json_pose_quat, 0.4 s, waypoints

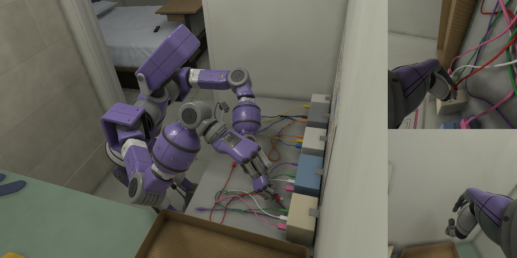R 607 -368 447, 46 -6 -89, 78 -45 43, 10, tips 17 29 107, 18 65 108, 7 43 74, -10 41 66. L 601 -139 74, 68 2 -73, -5 100 -2, 2, tips 12 -35 124, 16 -59 126, 6 -45 63, -10 -43 56. Base. Camera 724 -865 1015, -39 68 -62, 91 38 -15
{"right": {"position": [0.607, -0.368, 0.447], "rotation": [0.147, 0.832, 0.502, 0.186], "gripper": 0.010, "thumb": [0.017, 0.029, 0.107], "index": [0.018, 0.065, 0.108], "middle": [0.007, 0.043, 0.074], "ring": [-0.010, 0.041, 0.066]}, "left": {"position": [0.601, -0.139, 0.074], "rotation": [0.368, -0.029, 0.929, -0.001], "gripper": 0.002, "thumb": [0.012, -0.035, 0.124], "index": [0.016, -0.059, 0.126], "middle": [0.006, -0.045, 0.063], "ring": [-0.010, -0.043, 0.056]}, "base": [0.000, 0.000, 0.000]}

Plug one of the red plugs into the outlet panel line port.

{"right": {"position": [0.607, -0.368, 0.448], "thumb": [0.017, 0.028, 0.106], "index": [0.017, 0.065, 0.108], "middle": [0.007, 0.043, 0.075], "ring": [-0.010, 0.041, 0.065]}, "left": {"position": [0.619, -0.142, 0.056], "rotation": [0.368, -0.006, 0.930, -0.014], "gripper": 0.000, "thumb": [0.016, -0.049, 0.120], "index": [0.018, -0.044, 0.120]}}
